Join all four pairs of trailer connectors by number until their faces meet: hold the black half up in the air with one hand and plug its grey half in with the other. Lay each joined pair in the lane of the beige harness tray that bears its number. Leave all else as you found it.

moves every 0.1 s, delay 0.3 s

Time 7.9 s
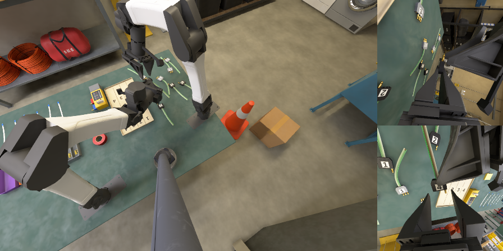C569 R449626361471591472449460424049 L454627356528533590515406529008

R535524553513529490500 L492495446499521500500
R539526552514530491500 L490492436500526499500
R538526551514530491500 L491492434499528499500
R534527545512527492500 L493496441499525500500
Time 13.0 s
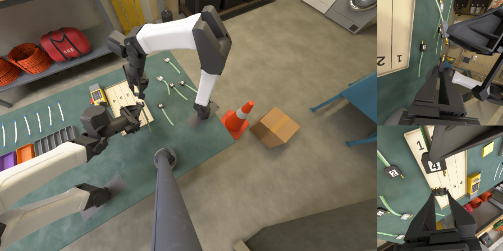C569 R440630336457590495417458464031 L449627320569537562529407523008

R500499499
hold
hold
R502498497514505506500
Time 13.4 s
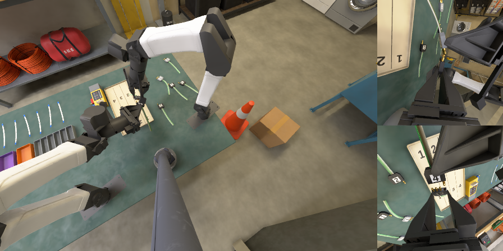C569 R442630332456590495417458463031 L449627320569537562529407523008

R503495495526510511500
R504492493529511514500
R501491497524510512500
R500496500514506507500
hold
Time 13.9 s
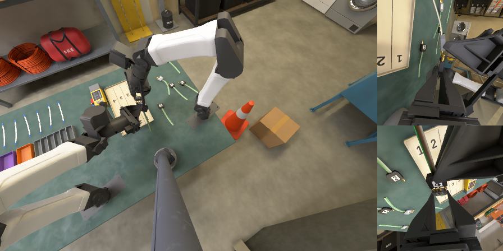C569 R442630331452587511417459461031 L449627320569537562529407523008

hold
hold
R500499500501501501500
hold
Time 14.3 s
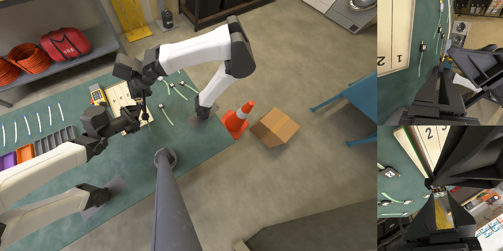C569 R443628330445576533419459459031 L449627320569537562529407523008

hold
R500500501499500500500
R500502502498500499500
R499503501498500498500
R499503502499501497500
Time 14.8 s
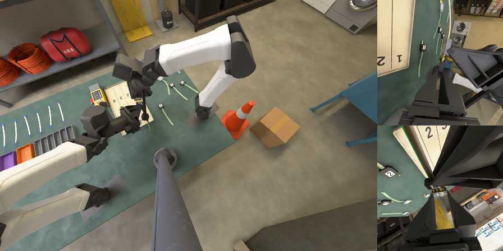C569 R443628330445576534418459459031 L449627320569537562529407523008

R499501502
hold
R499499501
hold
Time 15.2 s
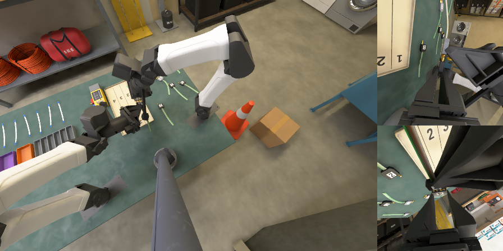C569 R443629331446578533418460460031 L449627320569537562529407523008

hold
R499498500500499501500
R500497499
R501497498500499502500
R501497497
R504500493498498500500 L497497502502498501500
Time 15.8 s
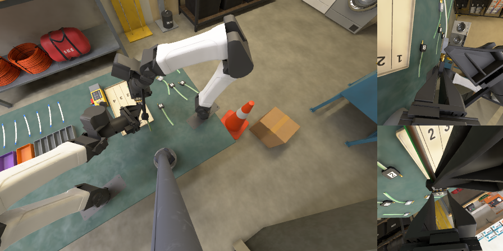C569 R443629331448579533417461460031 L449627320569537562529407523008

R506503486496496498500 L492495507503495502500
R507504486496496497500 L489495509503494502500
R507504487
L491494507
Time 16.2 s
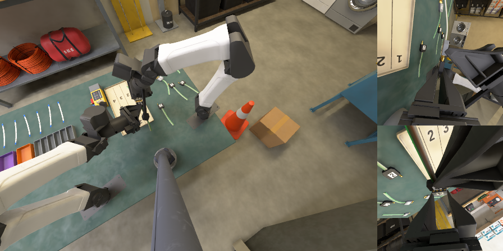C569 R443629329446578531418460459031 L449627320569537563529407522008

hold
hold
R511507481494492496500 L484492512505492502500
R518510471491486494500 L474488519508487503500
